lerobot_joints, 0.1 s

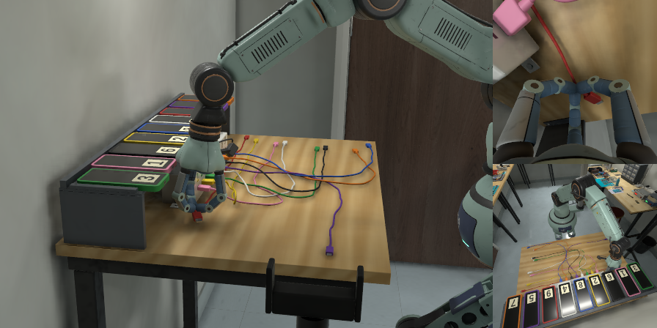R joints -20 44 70 -5 47 -98, 593 225 18, 14 5 -99, -50 87 -2, 0, tips 0 -6 133, 8 5 132, -6 3 133. Torso joints 198. Base. Camera 321 1302 474, 15 -94 -31, -99 -16 1
{"j1.pos": -20.0, "j2.pos": 44.3, "j3.pos": 70.2, "j4.pos": -4.5, "j5.pos": 47.2, "j6.pos": -97.8, "grip.pos": 0, "thumb_x.pos": 0.0, "thumb_y.pos": -5.8, "thumb_z.pos": 133.1, "index_x.pos": 8.1, "index_y.pos": 5.2, "index_z.pos": 132.2, "middle_x.pos": -5.9, "middle_y.pos": 3.4, "middle_z.pos": 132.9, "t1.pos": 197.7, "forward.pos": 0.0, "left.pos": 0.0, "turn_left.pos": 0.0}

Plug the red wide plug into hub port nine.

{"j1.pos": -20.1, "j2.pos": 43.6, "j3.pos": 70.0, "j4.pos": -4.4, "j5.pos": 48.2, "j6.pos": -97.9, "grip.pos": 0, "thumb_x.pos": 0.0, "thumb_y.pos": 2.3, "thumb_z.pos": 127.0, "index_x.pos": -3.0, "index_y.pos": -1.8, "index_z.pos": 125.0, "middle_x.pos": 5.1, "middle_y.pos": -3.6, "middle_z.pos": 124.7, "t1.pos": 197.7, "forward.pos": 0.0, "left.pos": 0.0, "turn_left.pos": 0.0}
